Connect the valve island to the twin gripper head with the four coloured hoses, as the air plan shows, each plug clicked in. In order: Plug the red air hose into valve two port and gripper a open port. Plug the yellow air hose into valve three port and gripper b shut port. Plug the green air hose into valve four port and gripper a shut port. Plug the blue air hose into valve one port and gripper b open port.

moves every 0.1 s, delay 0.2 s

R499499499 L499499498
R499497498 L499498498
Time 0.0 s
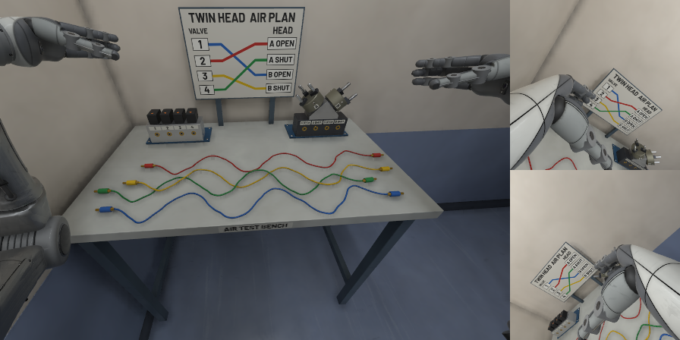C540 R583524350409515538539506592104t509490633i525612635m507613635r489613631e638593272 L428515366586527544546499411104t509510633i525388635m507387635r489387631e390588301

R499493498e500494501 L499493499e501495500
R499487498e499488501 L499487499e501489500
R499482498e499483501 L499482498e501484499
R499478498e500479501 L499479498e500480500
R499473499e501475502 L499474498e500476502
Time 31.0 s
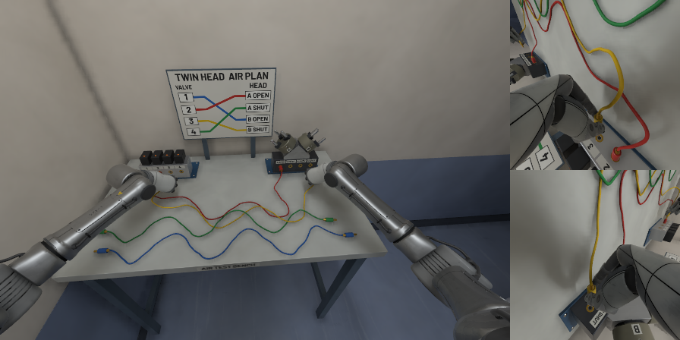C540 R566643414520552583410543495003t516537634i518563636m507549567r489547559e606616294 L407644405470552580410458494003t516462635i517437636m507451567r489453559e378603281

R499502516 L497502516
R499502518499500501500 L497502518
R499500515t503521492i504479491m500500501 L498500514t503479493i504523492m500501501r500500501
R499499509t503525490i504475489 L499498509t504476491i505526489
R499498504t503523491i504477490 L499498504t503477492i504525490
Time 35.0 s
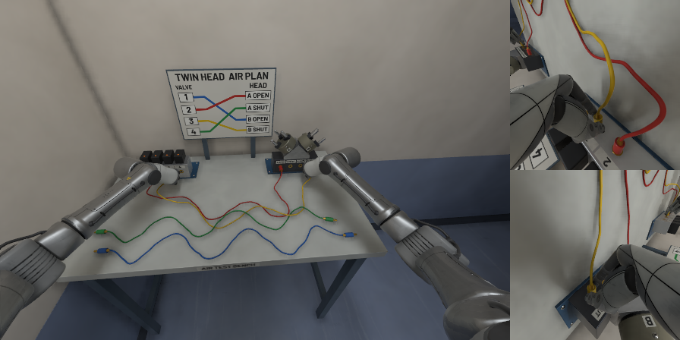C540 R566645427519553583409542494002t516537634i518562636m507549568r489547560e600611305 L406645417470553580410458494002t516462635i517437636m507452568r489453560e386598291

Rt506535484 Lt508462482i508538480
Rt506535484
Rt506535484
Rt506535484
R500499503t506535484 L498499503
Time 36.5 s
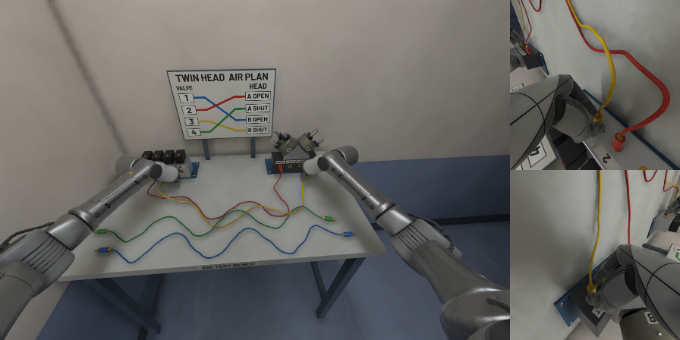C539 R566645431519553582409542494002t516538634i518562636m507549568r489547560e598610310 L405645421471553580409458495001t517461634i517437636m507452568r489453560e389596297

R499499499t504535484 L500499501t505463482
R499499496t504535484 L500499497t505463482
R500498493t504535483 L500499495t505463482
R500498493t504536483 L500499495t505463482
Rt505536483 Lt505462482
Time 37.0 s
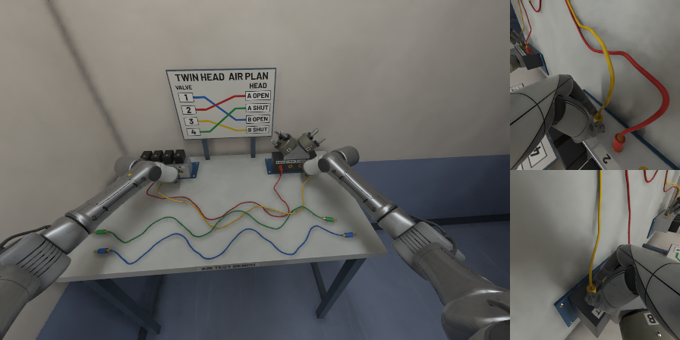C540 R566645428519553583409542494002t516537634i518562636m507549568r489547560e600610305 L406645418471552580410458495001t516462635i517437636m507452568r489453560e387597292

Rt505536483 Lt505462482
Rt505536483 Lt505462482
R500497497t505536483 L500498497t505462482 B500500500
Rt505536483 Lt505462482
Rt505536483 L500498497t505462482
R500498497t505536483 Lt505462482
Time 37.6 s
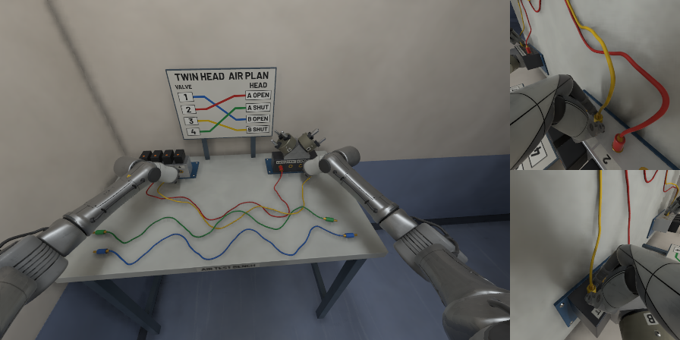C540 R566645428519553583409542494002t516537634i518562636m507549568r489547560e600610305 L406645418471552580410458495001t516462635i517437636m507452568r489453560e387597292

R500498498t505536483 L500498498t505462481
Rt504536483 Lt505462481
Rt504536483 Lt505462482
Rt504536483 Lt505462482
Rt504536483 Lt505462482
Rt504536483 Lt505462481
Rt504536483 Lt505462481
Rt504536483 Lt505462482
Rt504536483 Lt505462482
Rt502521493i503479492 Lt502478492i504523491
Rt500502500i500498500 Lt500498499i500502499
Rt500499500i501500500 Lt500501500i500499500
Ri501500500
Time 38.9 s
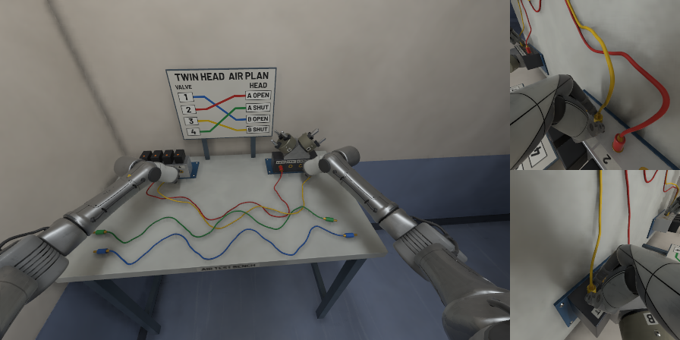C540 R566645428519553583409542494003t516536635i517563636m507549568r489547560e600610305 L406645418471552580410458495003t516463635i517436637m507452568r489453560e387597292

Rt500500499i500500499 Li500500499
R499499499t500500499i500500499 Lt500501500
Rt499496499i499503499 Lt499504499i499497499
Rt499494500i499506499m500498504r500498505 Lt499507499i499494499m500502504r500502505
Rt499496500i499505500m500497505 Lt499504500m500503505r500503507
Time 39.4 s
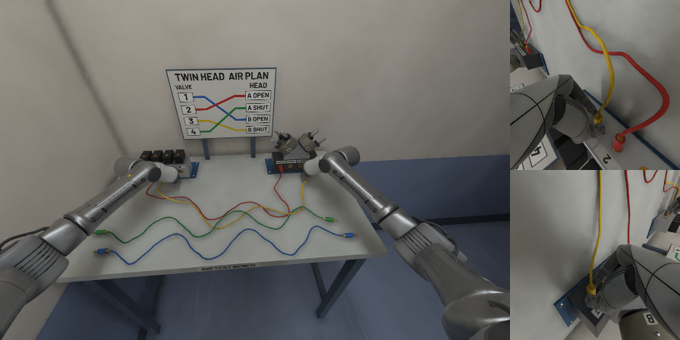C540 R566645428519553583409542494006t516534634i517565636m507549568r489547560e600610306 L406645418471552580410458495006t516465635i517434636m507451568r489453560e387597292

Rt500499500m500499508r500499506 Li500498500m500499506r500503507
R500497496t500501500r500499506 L500498496t500499500m500500504r500501506
R501492489i500499500m500500504r500499505 L499494492
R502486479500501499500m499500502 L497489485500499500500m500500502
R501481470499504498500m499500502r500500502 L494485477501497499500i500501500m500500502r500500501
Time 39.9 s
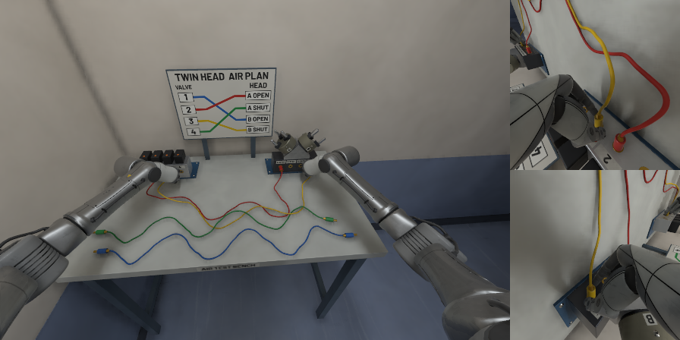C540 R566644427519553583409542494012t515531634i516571636m507546576r489544569e601611304 L406644418471552580410458495012t515469634i516429636m507453575r489457570e385597291

R499481463497509496500m500500502 L490484471502493498500m500500502
R498483458495516494500m500501502 L486485467503486497500m500500502
R498487458495523494500e490517490 L484489466504481496500m500500502
R497492464497527497500m500501501e479521494 L483492467506478495500m499500502
R497495470498530500500 L482494468506477495500m499500502
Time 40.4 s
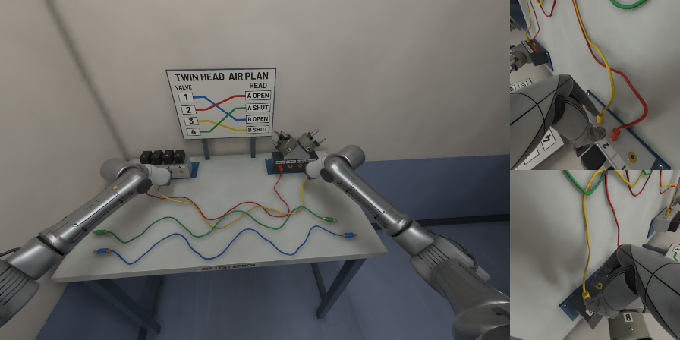C540 R567635407541555573413549512011t515531634i517570635m507547579r489544572e605616296 L399636402458551575411462476011t515469634i516429636m507454578r489456571e376604276

R498496473500531501500 L482495469506476496500m500499502
R498498475502530502500 L482496470506476496500e519534477
R498500475504530504500 L483497471506475495500
R498500476506530505500 L482499471506475496500
R499500476508529505500 L482500472506475496500
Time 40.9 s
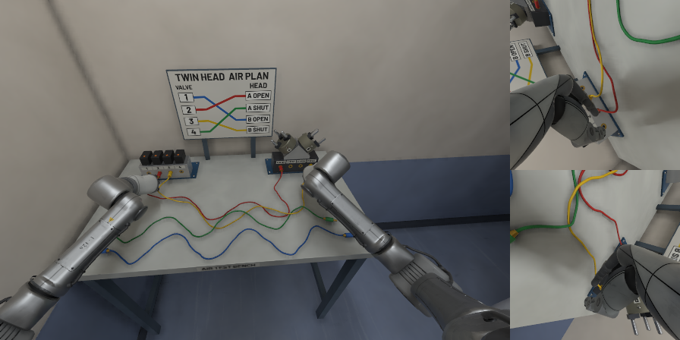C540 R567634391570557542430544556011t515531634i517570635m507547580r489544572e592627293 L388634385434550556427475436011t515469634i517430636m507453580r489456571e382621261

R499502476510528504500 L482501472506475496500
R500503477511528503500 L482502473506475496500
R500504478512527503500 L482504474505475496500
R500506478513527501500 L482505474505475496500
R500508478513527500500 L481507474505475496500
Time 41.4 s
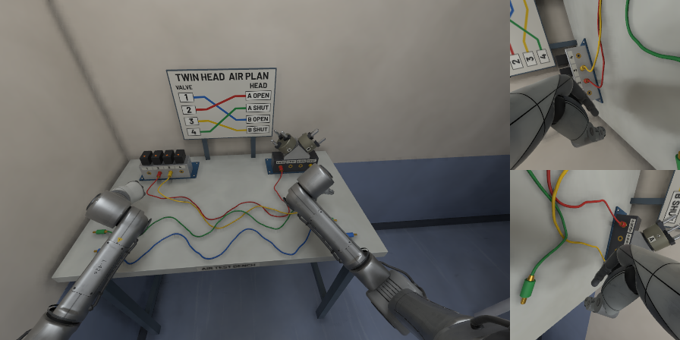C540 R567635378579559513466525591011t515531634i517570635m507547580r489544572e579636286 L377635370420553528461489408011t515469634i517430636m507453580r489456571e393633254

R499509479513527499500 L481509474505476496500
R499511482512525498500e473508493 L482512476505480497500
R500513485509522498500e474506494 L485515480503484498500
R500514488506517498500 L489517484502489498500
R500513493503511499500 L494514491
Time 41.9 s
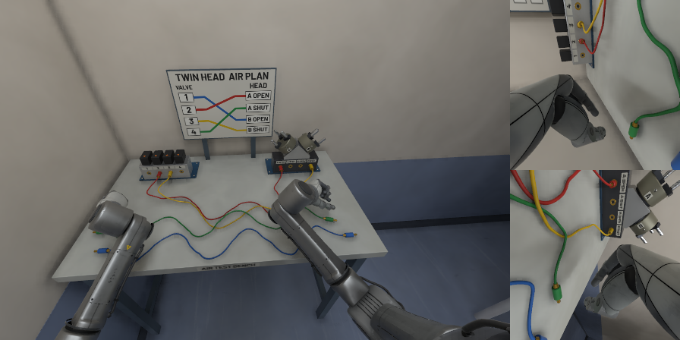C540 R568640367580559490509504600011t515531634i517570635m507547580r489544572e566641281 L367640357418557503496499400011t515469634i517430636m507453580r489456571e403639250

R500510496501506500500 L499510496
R500505499 L501504498
hold
R501499499 L500499499
hold
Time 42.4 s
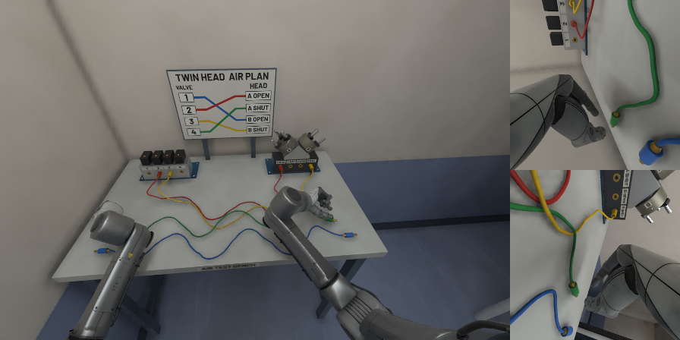C540 R567645365579558481524500597011t515531634i517570635m507547580r489544572e563642280 L365646354419558498503500400011t515469634i517430636m507453580r489456571e404640248

R501501499 L500501499
R501505498500499500500 L499504499
R501511497500498500500 L499510499
R502517497500497500500 L498516499499499501500
R502519497500497500500 L499518499
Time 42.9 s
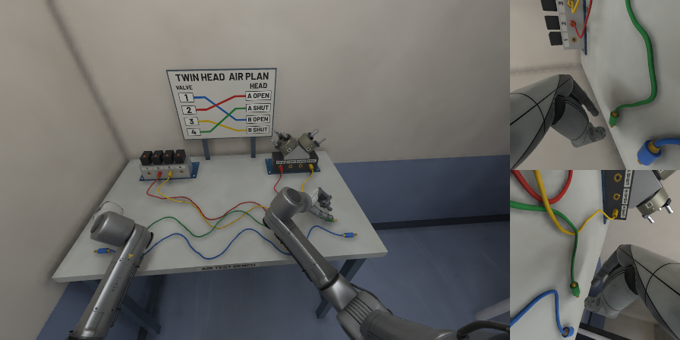C540 R568648364579558482522500598011t515531634i517570635m507547580r489544572e564643278 L364648353419558498503500400011t515469634i517430636m507453580r489456571e404640247

R501515498 L500514499500500500500
R500509499 L501508499
L500503499
hold
L500501499
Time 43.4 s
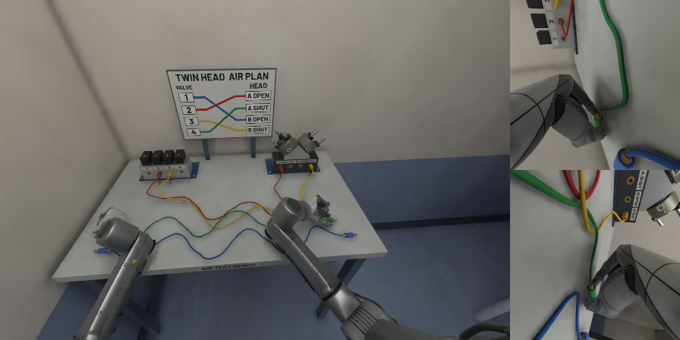C540 R568654364580558484519500598011t515531634i516570635m507547580r489544572e565644275 L364654354418558497504500400011t515469634i516430635m507453580r489456571e405641246

hold
Rt500502500i500497500 Lt500497500i500503500
Rt501504500i501495500 Lt501496500i501505500
Ri501495500 Lt501495500i501506500
R501501499t501503501i501493500 Lt501495500i501507500
Rt500503500i501492499 Lt501495500i501508499
Rt500504500i501491499 Lt501495500i501509499
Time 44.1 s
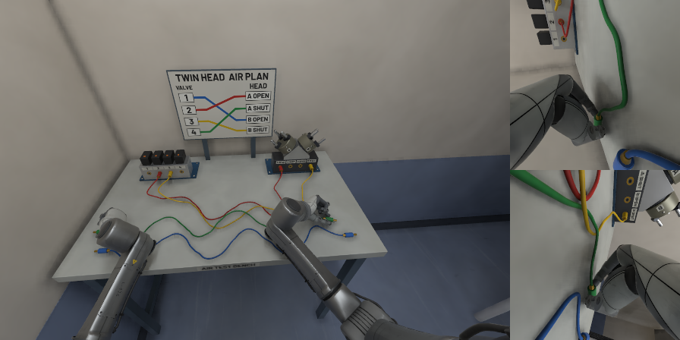C540 R568654364580558485519500598007t516534634i516569636m507547580r489544572e565644275 L364654354418558497503500400007t516466635i516432636m507453580r489456571e405641246

Rt501505500i501491499
Rt500505499i501492498 Lt501487496i502515495m500500499r500500499
Rt502518493i504479491m500500498r500500497 Lt503474489i505527488m500500496r500500497
Rt504531486i507467483m500500496 Lt505463482i508537480
R500499499t504535483i507463480r500500497 L501500499t504464482m500500497r500500497
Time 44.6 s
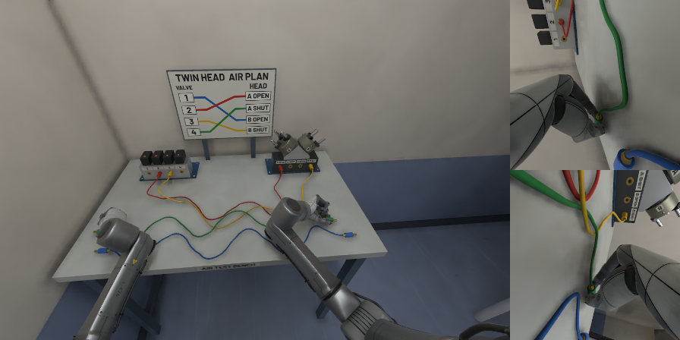C540 R568654364580558485519500598003t516536635i517564637m507547580r489544571e565644276 L364654354418558497503500400003t516463635i517436636m507453580r489456570e405641247

R499492501500499501500t504534484i508463481m500500497r500500497 L502494500t504465483i508537480m500500497r500500497
R496485506499496502500t504532485i507466482m500500497r500500497 L507488504499502500500t504465483m500500497r500500497
R493481511498489503500t502524490i505473488m500500497r500500497 L514483510498507501500t503471487i506532485m500500497r500500497
R490482515497482504500t501517494i503480492m500500497r500501497 L522482516497513503500t502479492i504524490m500500497r500499497
R488484518495476505500t502521492i504476490m500500497r500501497 L527484519496518504500t501483495i503519493m500500497r500499497
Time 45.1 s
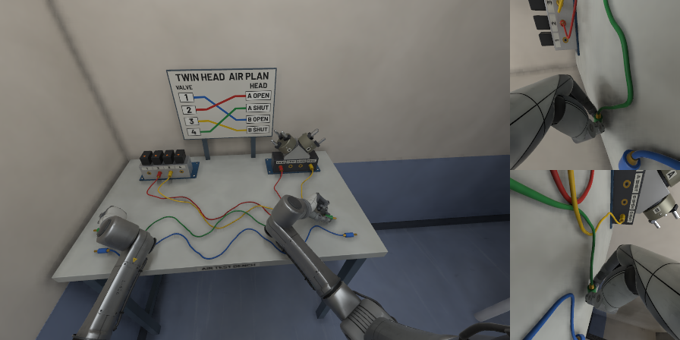C540 R566649367579560490511502599001t516538634i517563636m507548574r489544566e566643277 L367650356418557500499498400001t517462634i517437636m507452574r489456565e405640248

R487487520494472505500t502525490i505473488m500500497r500501497e519494508 L529487521495522504500t502480492i499523490m500500497r500499497
R487489520493471504500t503528488i503469485m500500497r500501497e523492510 L530490522494525504500t503476491i496526488m500500497r500499498
R488492520492471502500t504531486i500467482m500500497 L529492522494526505500t504471488i502529486m500499497
R488493520491471501500t505534484i505464480m500501498r500501499 L528494522494526505500t505468486i503532484r500498499
R488494520492470499500t505534484 L528494523494526504500t505465484i505535482
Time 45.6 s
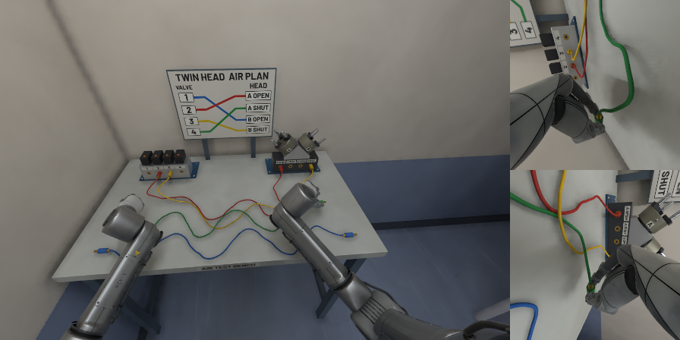C540 R559643378574565517467512594001t517538634i519563636m507548570r489545561e575639282 L381644368418552525464488408002t516462634i520437636m507452569r489455561e397636252

R488495520493470497500t505535483 L527495522494526504500t506464482i507536480
R489496520495471495500t505535483i507465481 L527496522494526504500t506464482i508536481
R490497520497471494500t505535483 L527496523494526504500t506464483
R490498519498470494500t505534484 L527497524494526504500t506464483
R490499519499470493500t505534484i507464481 L526498525494526504500t506464483
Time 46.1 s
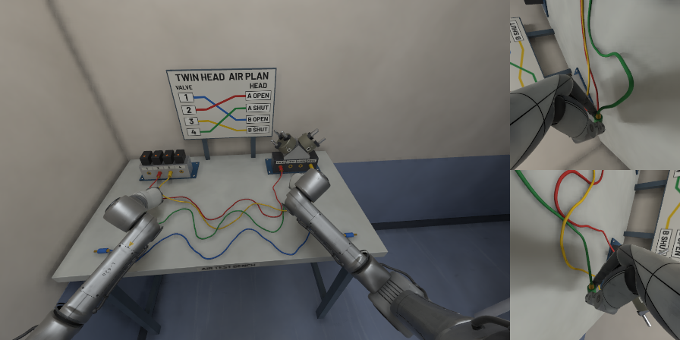C540 R552641392559564549422529556001t517538634i517563636m507549568r489546560e588631290 L399642383435548559425472440001t516462634i517437636m507451568r489453560e385625260

R491500520501470493500t505534484 L526498525494526504500t506464483
R491500521503470494500t505534484 L526499526494525504500t505463482i508538480
R492501521503472496500t505534484 L524500526494522503500t505463482
R494502521503476497500t505534484 L520501524495518502500t505463483
R495503519503482498500t505534484 L515502520497513501500t505464483
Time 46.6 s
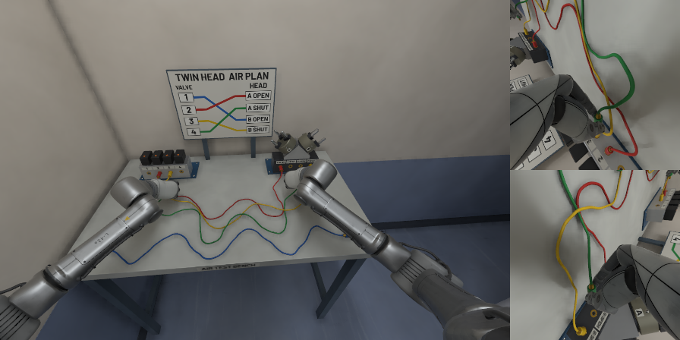C540 R545641405533556576409540509002t516538634i517563636m507549568r489546560e600618298 L414642398461551577410459482001t517462634i517437636m507451568r489453560e379608276

R495504515502490499500t505534484 L510502515498507500500t505464483
R497503510501496500500t505534484 L505502509t505464483
R498501504t505532485i507466483 Lt504466484i507536481
Rt504525490i505474488m500500499r500501499 L500499499500500500500t503474489i506529487m500500499
R500499498t502516495i503482493m500501498 Lt502482494i504521492r500500499
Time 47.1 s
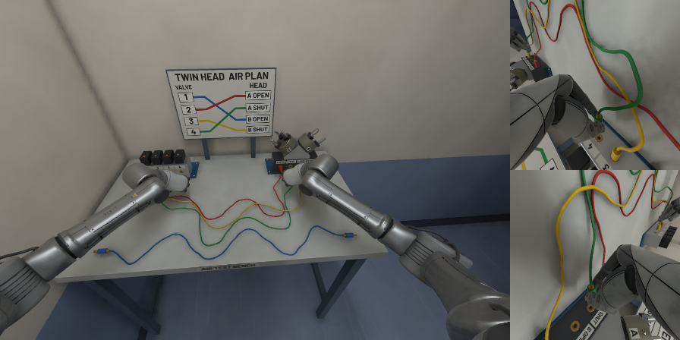C540 R542643412520553582410542495002t516538634i517563636m507549568r489546560e601613302 L419644405470553579410458494001t517462634i517437636m507451568r489453560e381602284

Rm500500499 Lt502482494i504520493
R500499499500499500500 Lt502482494
Lt502481494r500500501
Lt503481493m500500501
hold
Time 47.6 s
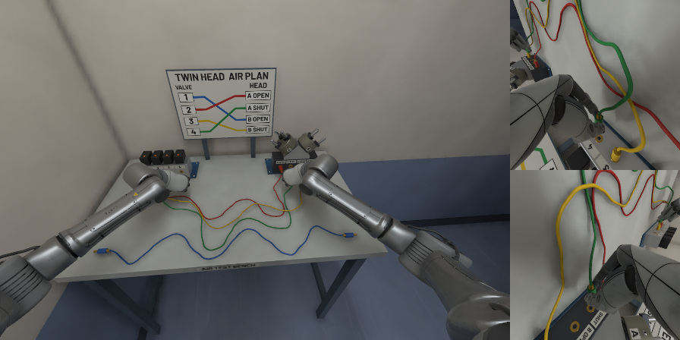C540 R542643412519553583409542494003t516537634i517563636m507549567r489547560e602613302 L419644405470553579410458494002t516463635i520437637m507451567r489453559e381602284

hold
hold
hold
R500501505 L499500505
R500502512 L498501512
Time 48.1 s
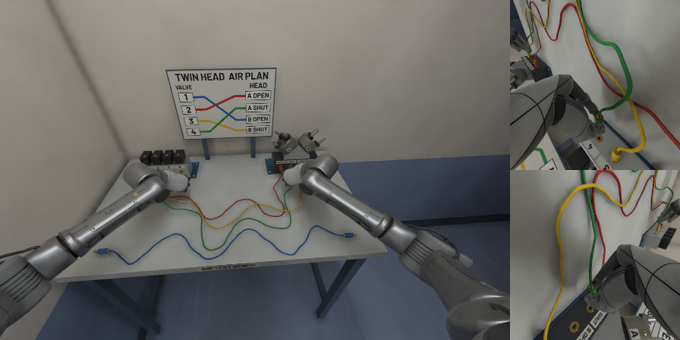C540 R542643412519553583409542494003t516537634i517563636m507549567r489547560e602613302 L419644405470553579410458494002t516463634i520437637m507451568r489453560e381602284

R500503517500501500500 L498502517500501500500
R500502518 L498501518
R500500514t503520493i503481493m500500501r500500501 L498500513t505477492i502524490
R499498509t504523491i504478491 L499498508t505474490i502527488
R499498505t504522492i504479492 L499497505t505475491i503525489
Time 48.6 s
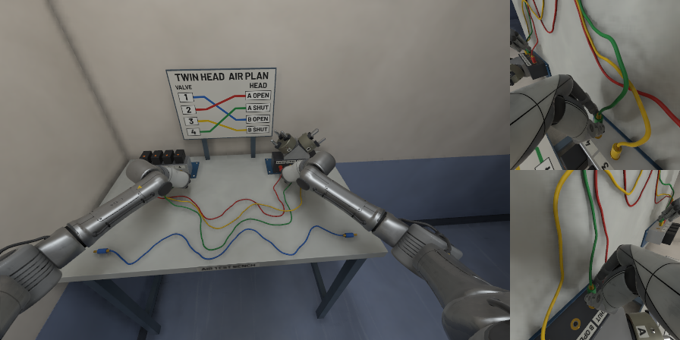C540 R543645420520553582410542495003t516537634i517563636m507549567r489547560e597610307 L418645413471553580410458495002t516463634i519437637m507451568r489453560e386599290

R499498503t503517494i503483493 L500498504t504481494i503519493
R500499503 L500500503t505481494i500520492
R500499504i502482493 L500499503t505481494
R499499503 L500499503t506480494i502519493
R499499503 L500499503t506478492i503521492
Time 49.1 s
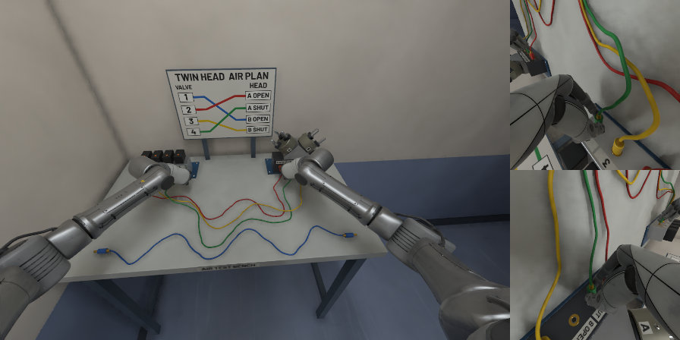C540 R542645424520553582409542495003t516537634i517563636m507549568r489547560e596609309 L418645416471553580410458495003t516463635i518437636m507451568r489453560e388597293

R500499502t504520493i504479492 Lt507475490i504524490
Rt504524491i505475490 Lt507472488i504528487
Rt505527489i505472487 L501499501t507469486i506531485
Rt505530487i506469485 Lt507466484i507534483
R500499501t506535483i508464481 L500498501t508463482i508537480
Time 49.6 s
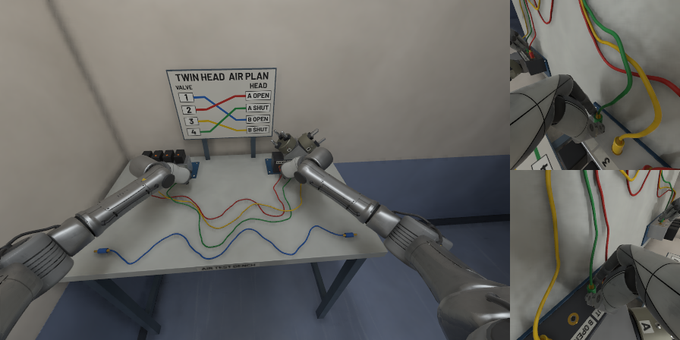C540 R542645425520553582410542495002t516537634i517563636m507549568r489547560e595609310 L418645417471553580410458495002t516462634i517437636m507451568r489453560e389597294

R500499503t505535483 L500499503
R500499505t505534483 L499499505
R500498507t505534484e492500505 L499498507
R501499508t505534484 L499499507
R501498508501500500500t505534484 L499499508501500500500
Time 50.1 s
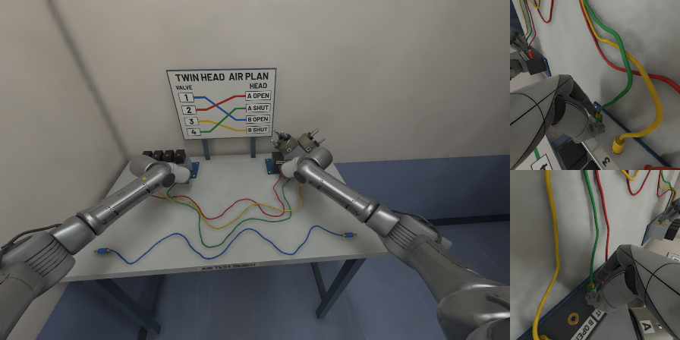C540 R542645426520553582409542495001t517538633i517563636m507549568r489547560e594609312 L418645419471553579410458495001t517462634i517437636m507451568r489453560e390597296

R501498510t505534484 L499499509
R501499510t505534484 L499498510
R501499511t504534484 L499499511t505464483i508538480
R501499512t504534484 L499499511t505464483
Rt504534484 Lt505464483
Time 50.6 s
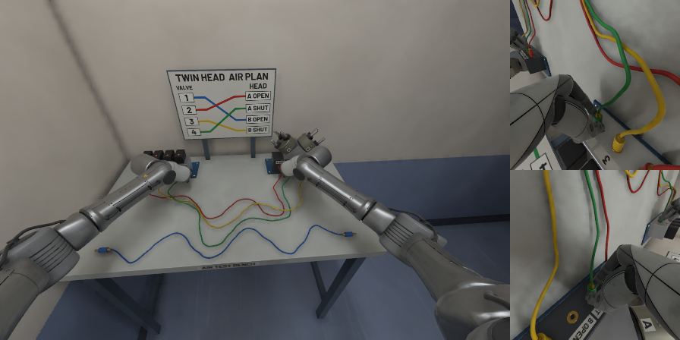C539 R542645429520553582409542494001t517538634i517563636m507549568r489547560e592608314 L417645422471553580410458495001t517461634i517437636m507451568r489453560e392596299

R500499504t504534484 L500499504t505464483
R500499500t504534484 L501499500t505464483
R500498496t504534484 L502499496t505464483
R500498493t504534484 L502498493t505463483
R500498493t504534484 Lt505463482
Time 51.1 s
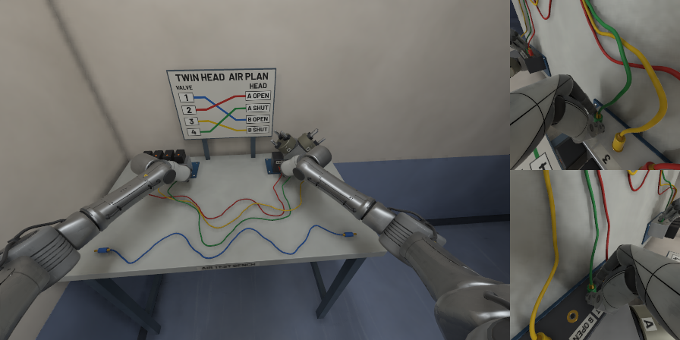C540 R542645427520553583409542494002t517538634i517563636m507549568r489547560e593609312 L418645420471553580410457495002t516462634i517437636m507451568r489453560e390596296

Rt504531486i507467484 L501498494t505463482
Rt504534484i507464481 Lt505463482
Rt504534484 Lt505463482
R500497497t504534484 L500497497t505463482 B500500500
Rt504534484 Lt505463482
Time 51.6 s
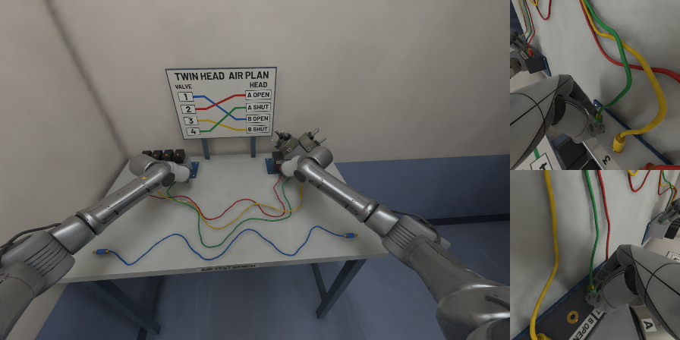C540 R542645426520553583409542495002t517538634i517563636m507549568r489547560e594609309 L418645418471552580410458495002t516462634i517437636m507451568r489453560e389596293

Rt504534484 Lt505463482
Rt504534484 Lt505463482
R500498498t504534484 L500498498t505463482
Rt504534484 Lt505463482
Rt504534484 Lt505463482
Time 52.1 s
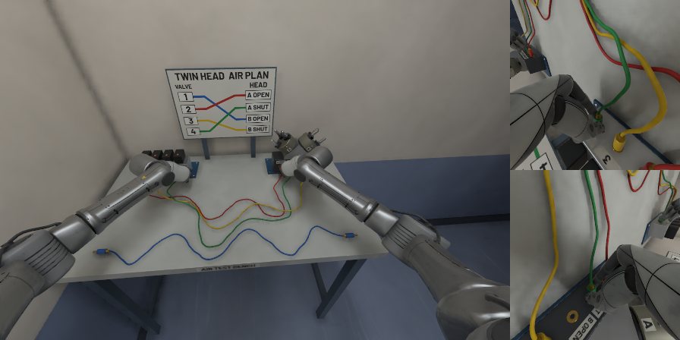C540 R542644426520553583409542495002t517538634i518563636m507549568r489547560e594609310 L418645419471553580410458495002t516462634i517437636m507451568r489453560e390596294

Rt505534484 Lt505463482
Rt505534484 Lt505463482
Rt505534484 Lt505463482
Rt505534484 Lt505463482
Rt505534484 Lt505463482
Rt505534484 Lt505463482
Rt502520493i503479492 Lt502478492i504522491
Rt500502500i500498500 Lt500498499i500502499
R500498499t500499500i500501500 Lt500501500i500499500
hold
Rt500500499i500500499 Lt500501500i500501500
Rt500499499i500500499 L500499499i500500499
Rt500496499i500503499 Lt499504499i499497499
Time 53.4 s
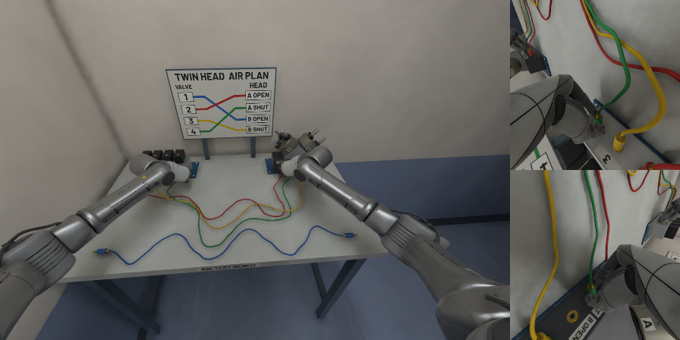C540 R542644427520553583409542495005t516536634i517566636m507549568r489547560e594609311 L418644419471553580410458495006t516465635i517434637m507451568r489453560e390596295

Rt499494500i499506499m500498504r500498504 Lt499507500i499493499m500502504r500502505
Rt499496501i499505500m500499504r500497507 Lt499505500i499494499m500503505r500503507
Rt500499501i499502500m500499508r500497507 Lt500501500i500498500m500501505r500503507
R500497495m499500505r500499506 L500497495i500501500m500500504r500501505
R501493488 L500492487r500500504
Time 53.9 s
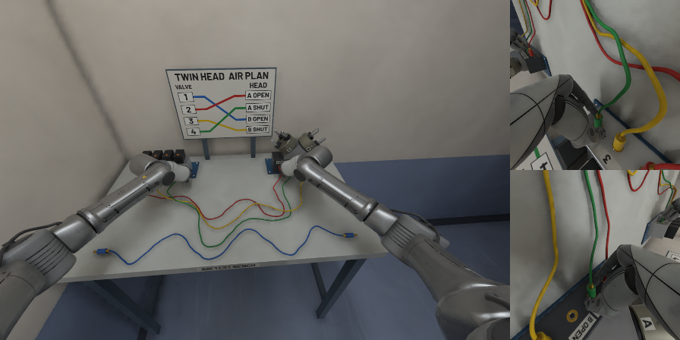C540 R542644427520553583409542495012t515531634i517571635m507547573r489544567e594609311 L418644419471553580410458495013t515470634i516428635m507454573r489456567e390596295

R504488479501502500500i500499500m500500502 L498487478501498499500m499500502
R508484470502507500500m500500502r500500501 L494484470502494497500m499500502
R510484465503513499500m500500502 L489485464504488494500i500501500m500500502
R512487462505520499500m500500502 L486487460506481491500m500500502
R513490462506526499500m500500502e486534472 L484490460508477490500m500500502
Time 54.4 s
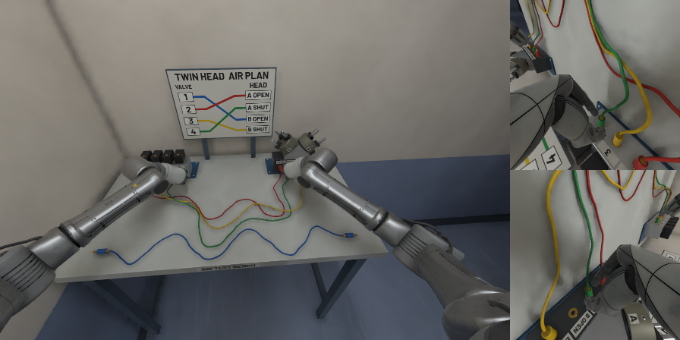C540 R545638415528551581410542505011t515531634i516571635m507547577r489544571e600613303 L415638407465552578409462485011t515469634i516429635m507454576r489456571e380601283

R514492463507529499500m500500502e477535474 L483492461510475490500m500500503
R514494465506530500500 L483494462510474490500
R515495465506530500500 L483496462510473491500m500499502e530547463
R515497465505530501500 L482497463510473492500e537544466
R516498465505530502500 L482498462509472493500
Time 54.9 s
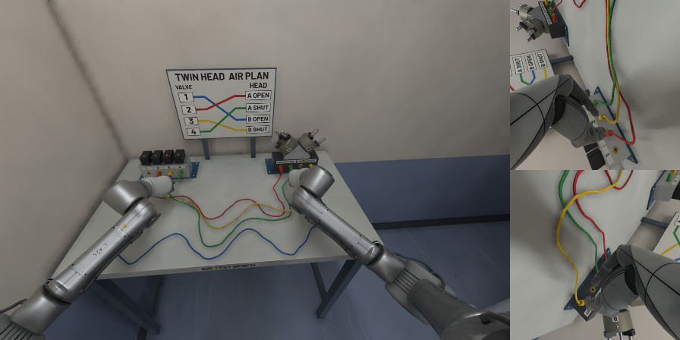C540 R556634392569543559427538557011t515531634i516570635m507547580r489544571e591630289 L403634384440550563423488437011t515469634i516430636m507454580r489456571e385624261

R517499464505529503500 L481499461508472494500
R518500463505528505500 L480501459507472496500
R520501461506527507500 L478502458505472497500
R521502459508526508500 L477503457503472497500
R523504458510524509500 L476506456500473497500
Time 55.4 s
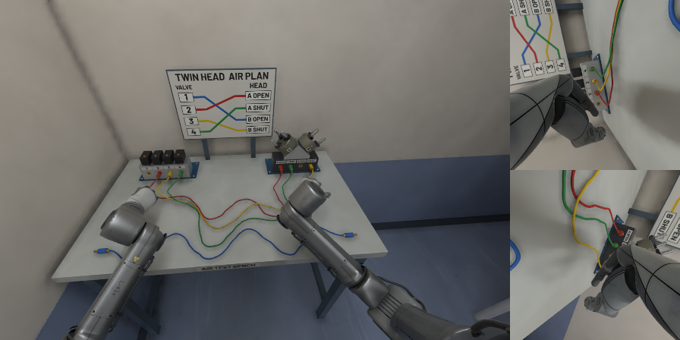C540 R566634371585548524462524589011t515531634i516570635m507547580r489544571e580639279 L391634361421552534463505407011t515469634i516430636m507453580r489456571e404641246

R524507457511522509500 L475508455498474496500
R523511458511519508500 L476512457496478496500
R520516463510515506500 L479516463495483497500
R515517472507510504500 L484517472496488498500
R509517484e505502479 L491517483
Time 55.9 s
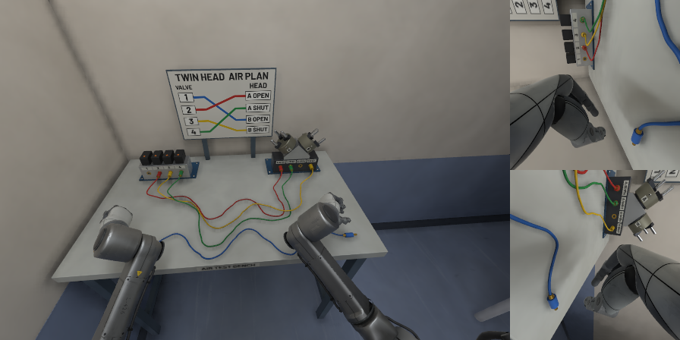C540 R578640349581558506492501600011t515531634i516570635m507547580r489544571e578646258 L377641339419558500501501400011t515469634i516430636m507453580r489456571e414646238

R503513493501502500500e505500490 L496513493499498500500
R501506497e502500497 L499507497
R501501499500500500500 L500501499
hold
R500499499
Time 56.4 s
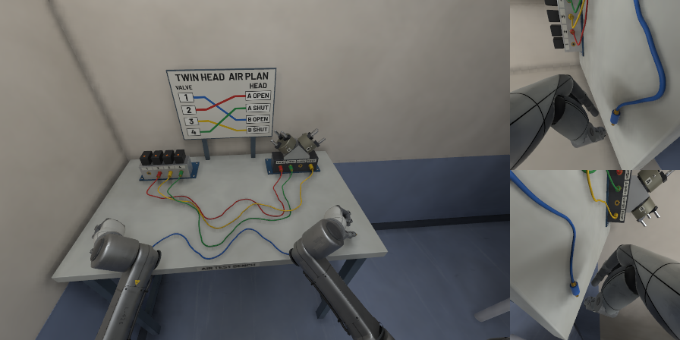C540 R579645346581559504495500600011t515531634i516570635m507547580r489544571e580647251 L376645335419559496505500400011t515469634i516430636m507453580r489456571e415647234

R500501499 L501501499
R501505499500499500500 L501505499
R502510498500498500500 L501510499
R502516498499498500500 L502516499
R501519498500498500500 L501519499
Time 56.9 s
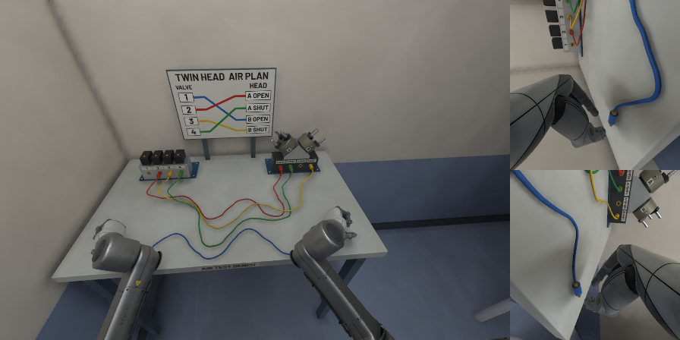C540 R580648346581559506493500600011t515531634i516570635m507547580r489544571e580647249 L376649335419558496505500400011t515469634i516430636m507453580r489456571e415647233

R500515499 L500515499
R500509499 L500509499
hold
hold
hold
